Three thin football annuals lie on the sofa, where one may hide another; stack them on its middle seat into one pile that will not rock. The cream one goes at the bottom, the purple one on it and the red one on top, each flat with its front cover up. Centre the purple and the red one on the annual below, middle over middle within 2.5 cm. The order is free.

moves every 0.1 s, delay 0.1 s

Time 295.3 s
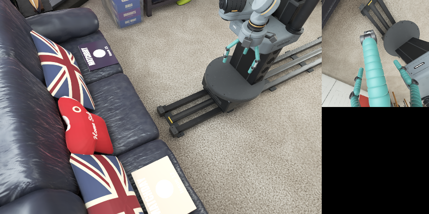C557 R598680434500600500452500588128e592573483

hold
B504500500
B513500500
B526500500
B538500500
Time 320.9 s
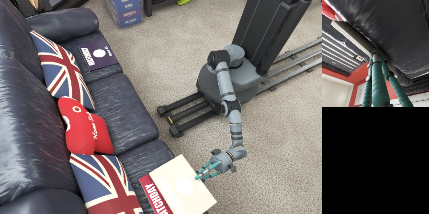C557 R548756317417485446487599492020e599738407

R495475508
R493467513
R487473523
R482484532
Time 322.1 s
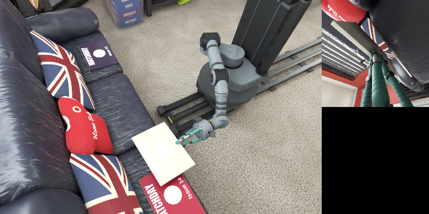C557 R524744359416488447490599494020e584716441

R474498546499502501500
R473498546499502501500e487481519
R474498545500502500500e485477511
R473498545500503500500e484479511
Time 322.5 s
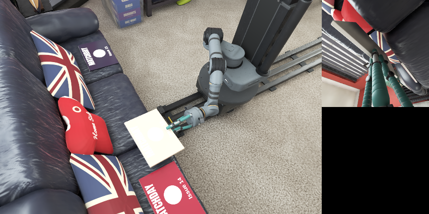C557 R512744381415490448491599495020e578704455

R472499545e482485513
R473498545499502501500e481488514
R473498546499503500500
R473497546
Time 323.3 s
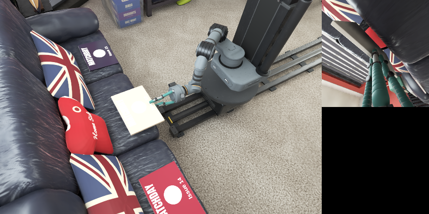C557 R490744419413492452493600496020e564695470

R480513535
R485521527499502501500
R491520517
R495513510500501501500
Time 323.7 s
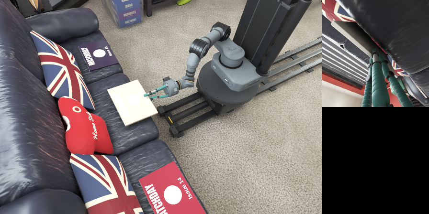C557 R482752433412492453493600496020e556701480

R498506504
hold
hold
hold
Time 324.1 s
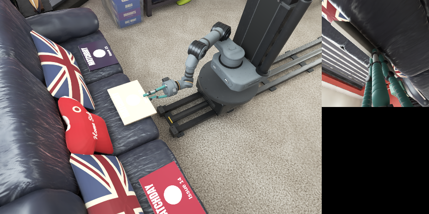C557 R482754435412492454493600496020e555702480

hold
hold
R499498499
R499498499499500502500
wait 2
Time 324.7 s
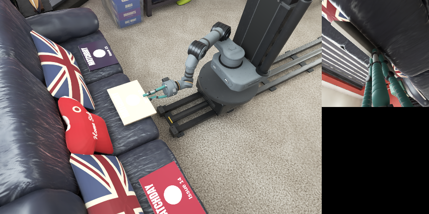C557 R481753434412491454492600496020e555703480

hold
R500500501
R500502501
R500504501
R500504500
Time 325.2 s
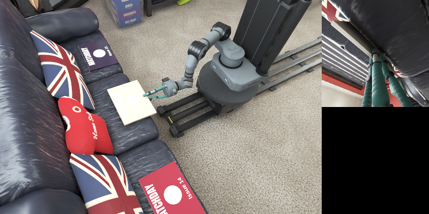C557 R481754435412491454492600496020e555703480

R500504500
R500504500
R499503501
R499503501
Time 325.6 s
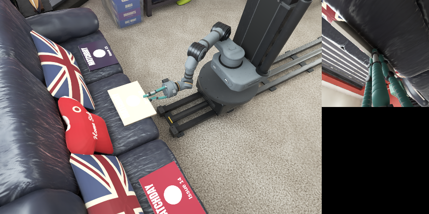C557 R481756435412491454492600496020e555706480

R500504500
R501505500
R500499500
hold
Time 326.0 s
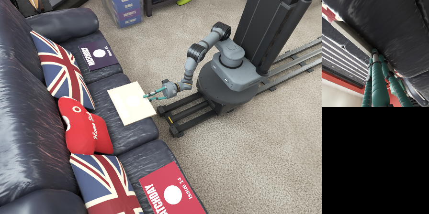C557 R481757435412489454491599494020e554708480

hold
hold
hold
hold
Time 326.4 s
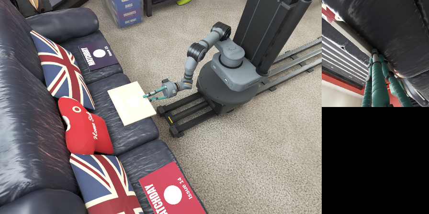C557 R481757435412491454492600495020e554707480

R500500500501500500516
hold
hold
R500501500500500500500
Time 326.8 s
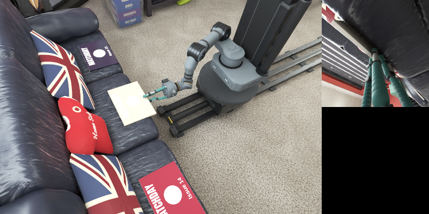C557 R481757435412491453492600496029e554706480

hold
R500500500
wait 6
R500501501
hold
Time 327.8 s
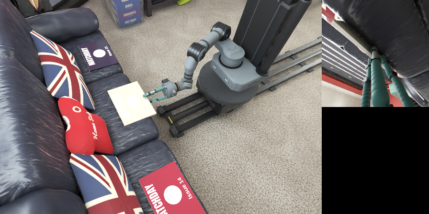C557 R481757435412491453492600496036e554706480

R500500500
hold
R502500501
R507501503
R512501506e504498498
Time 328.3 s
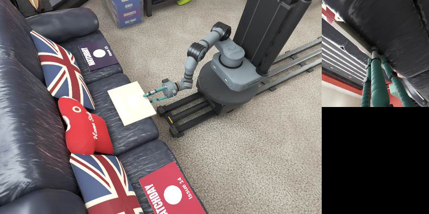C557 R483757435412491453492600496036e555706480

R517502510e506498497
R518501509500500499504e507495497
R512496506501500497500e504488497
R505493502503500495500
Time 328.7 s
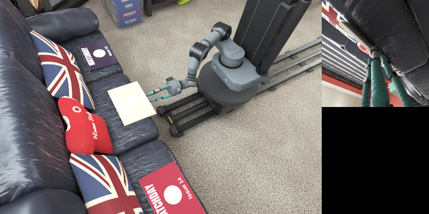C557 R489758439412493453494600497039e557705479

R501491500504500494500
R497491499503500494500
R492492496
R488495493501500499500
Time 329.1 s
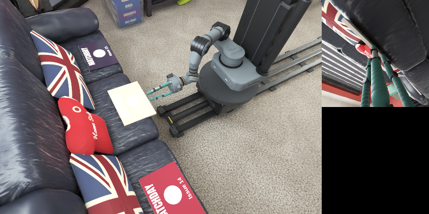C557 R489754439412503453502600501040e557694479

R486496492
R485496492
R485496492
R486496492
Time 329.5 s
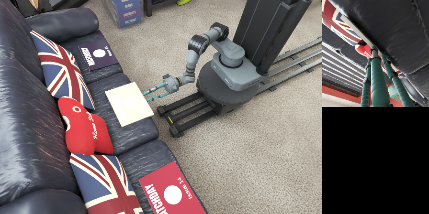C557 R482752435412503453503600502040e553692478

R488496493
R491497495
hold
hold
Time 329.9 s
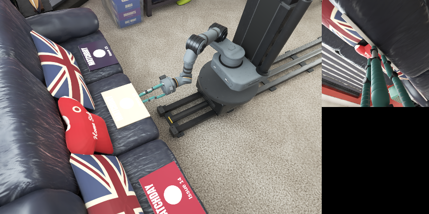C557 R478751433412503453503600502040e551691478

R500500500
hold
R501499502
R503495506501500499500
R503491514503499499460
R499487523506498499500
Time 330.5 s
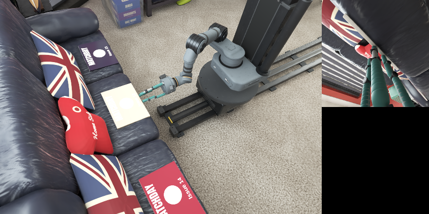C557 R479749434412504453503600503040e551687481

R491484532508498499500
R482483537510498498500
R474484542511498498500
R472485543512498498500
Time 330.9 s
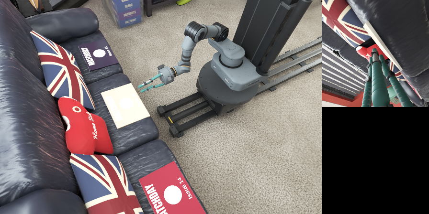C557 R475743447413511451505599514019e548677492

R472487544512498498500
R473490545512497498500
R472494546511497498500
R473498546511497498500
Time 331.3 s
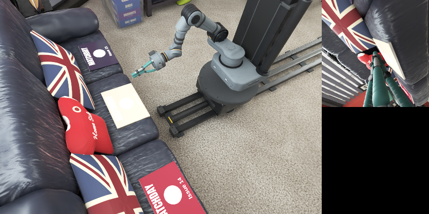C557 R462738466416523451507595532002e544666511

R473500546512497498500
R473500547512498498500
R474501547512498498500
R474501547512498498500
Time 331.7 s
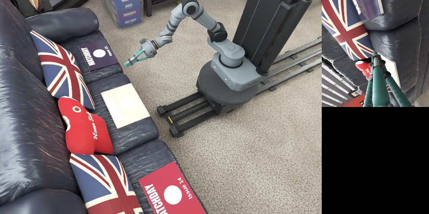C557 R448737489419535453508586550002e541663529

R474501547512498498500
R474501547512498498500
R473501546512498498500
R473501547512498498500
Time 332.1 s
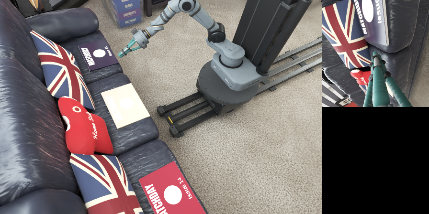C557 R438738507421544457508577563002e539665536

R474501546512498499500
R476501544512498499500
R480501536510499499500
R486501525507500499500
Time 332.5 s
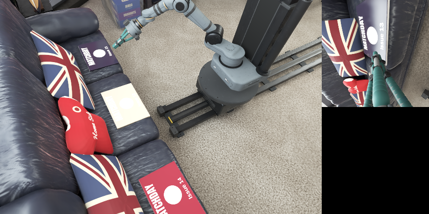C557 R426738528424553462507565576002e532670543

R492500514504500500500
R496500506502500500500
hold
hold
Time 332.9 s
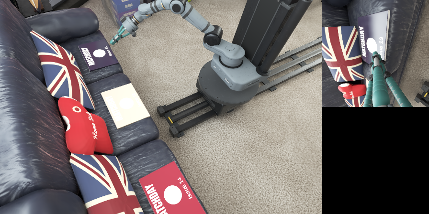C557 R422738535425556465508559580002e529673544

hold
B502500500
B512500500
B527500500
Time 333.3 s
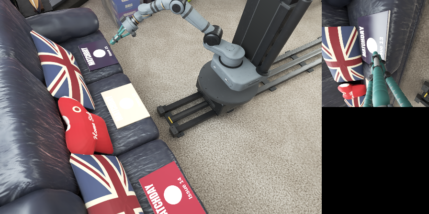C557 R422738535425556466508559580002e529673544

B541500500
B551500500
B556500500
B556500500
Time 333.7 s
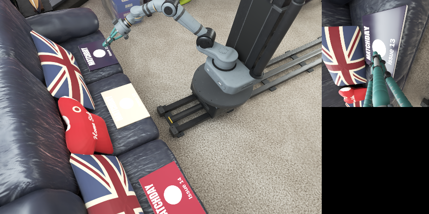C557 R408738528425556466508559580002e515673537

B550500500
B541500500
B528500500
B512500500
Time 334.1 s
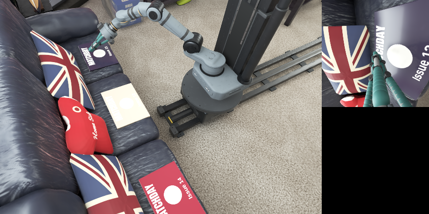C557 R388738517425557466508559580002e495673526

hold
hold
hold
R500500499
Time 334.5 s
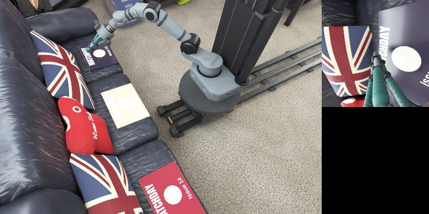C557 R385738516425556466508559580002e492673525

hold
hold
R495501498
R489502495
R482504491
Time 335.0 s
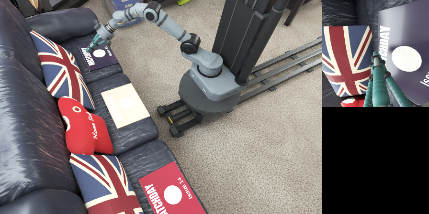C557 R384738515425556465508559580002e490675524

R477505488
R478506489501501500500
R481506492
R488508495
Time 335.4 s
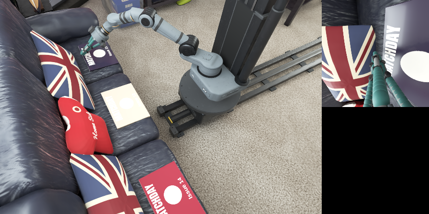C557 R375741510425557466508559580002e483682520

R495511498500500500500
R499509500
R500508500
R502505501
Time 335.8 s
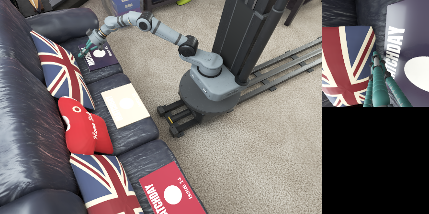C557 R372745509425557466508559581002e482685519

R505502503
R509501505
R512502506
R514502507
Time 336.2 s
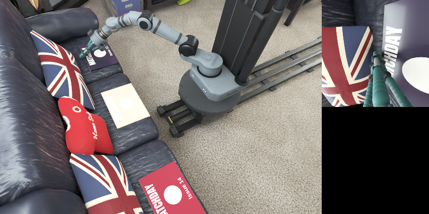C557 R375746511425557466508559581002e484683521

R515502507
R514502507
R513502506
R510502505
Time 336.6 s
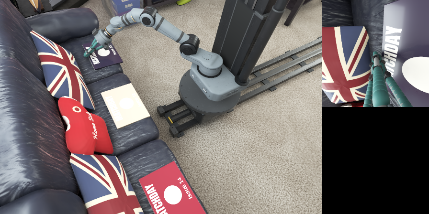C557 R381747514425557466508559581002e488679524

R507501503
R503495501
R500487500
R501480500
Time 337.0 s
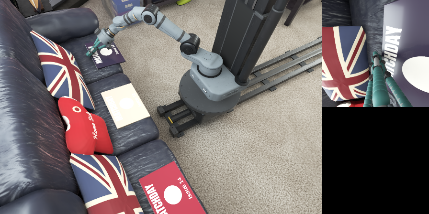C557 R384746516425557466508559581002e489677525

R503478502
R503486502
R501495500
hold
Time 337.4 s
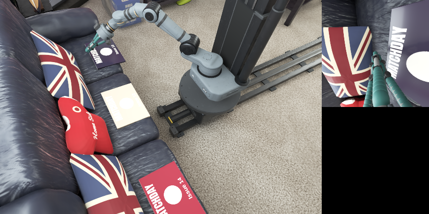C557 R385738516425557466508559581002e491673524

hold
B498500500
B491500500
B478500500
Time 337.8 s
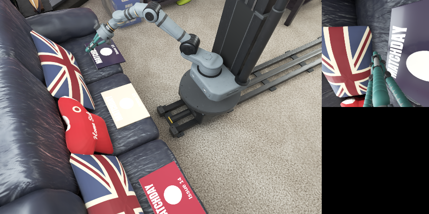C557 R385738516425557466508559581002e492673524

B463500500
B451500500
B446500500
B446500500
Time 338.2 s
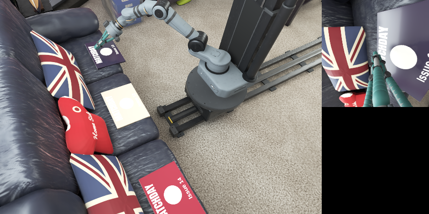C557 R403738526425557466508559581002e510673534

B450500500
B459500500
B473500500
B489500500
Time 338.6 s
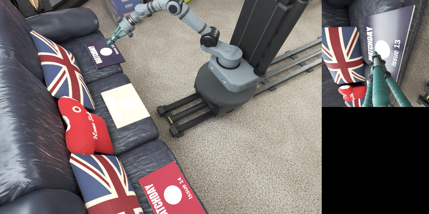C557 R419738534425557466508559580002e524673541

hold
hold
hold
hold
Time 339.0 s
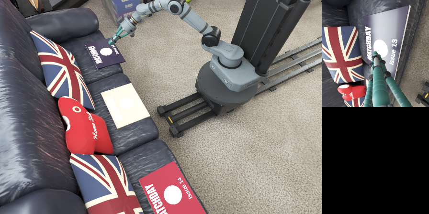C557 R419738534425557466508559581002e526673542

hold
R502501501498500501540
R505503502495500501500
R509506504491501502500
R512508505487502504500
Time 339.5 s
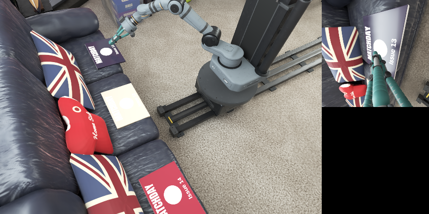C557 R421739535425555464508561579006e527673544

R515510507484502505500
R516510508483501505500
R516510509483502505500
R517510508483502505500
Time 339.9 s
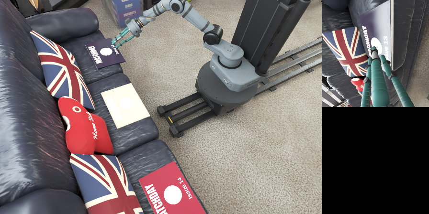C557 R427743538420541456506578563040e529677552

R517509508483502505500
R516509509483501505500
R514511507482501505500
R511513506482502505500
